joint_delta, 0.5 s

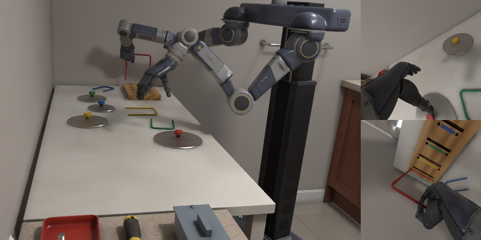R joints 68 78 -66 45 22 -99 -98, 339 -757 190, -47 -86 -19, 3 21 -98, 0, tips 18 37 105, 19 53 108, 6 45 62, -10 43 56, -22 42 51. L joints -24 49 -6 84 -13 -99 24, 566 -6 157, 0 0 -100, -100 0 0, 96, tips 15 12 123, 21 -106 124, 4 -106 125, -13 -107 122, -28 -104 102. Torso joints 583. Base. Camera 1179 1227 487, -49 -82 -29, -87 49 7

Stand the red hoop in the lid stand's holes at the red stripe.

R503499500501500506495500t503516492i504483485m500500500r500500500l500500500 B500500500
